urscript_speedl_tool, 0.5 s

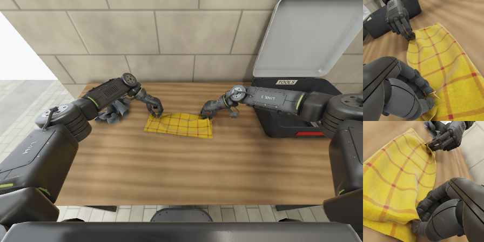R 130 525 429, -7 100 3, -96 -7 27, 6, tips 13 30 105, 20 49 105, 5 49 105, -8 34 54, -18 33 48. L -128 521 442, 9 96 -26, -99 8 -7, 0, tips 14 -35 103, 19 -48 105, 5 -47 104, -9 -35 50, -18 -34 46. Base. Head 0 52. Camera 548, 0 79 61, 100 0 0

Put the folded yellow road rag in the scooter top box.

speedl(in_tool([-0.003, -0.010, -0.003, 0.00, 0.00, 0.00]), a=5) # right
rq_move(178) # right
set_thumb([0.000, -0.010, 0.000]) # right
set_index([0.000, 0.011, 0.000]) # right
set_middle([0.000, 0.012, 0.000]) # right
set_ring([0.000, 0.000, 0.000]) # right
set_little([-0.001, -0.001, 0.002]) # right
speedl(in_tool([0.000, 0.010, -0.003, 0.00, 0.00, 0.00]), a=5) # left
rq_move(177) # left
set_thumb([0.000, 0.015, 0.002]) # left
set_index([0.001, -0.012, 0.001]) # left
set_middle([0.000, -0.011, 0.002]) # left
set_ring([0.000, 0.000, 0.003]) # left
set_little([-0.001, 0.000, 0.002]) # left
set_base([0.000, 0.000, 0.000])
set_head([0.00, 0.00])
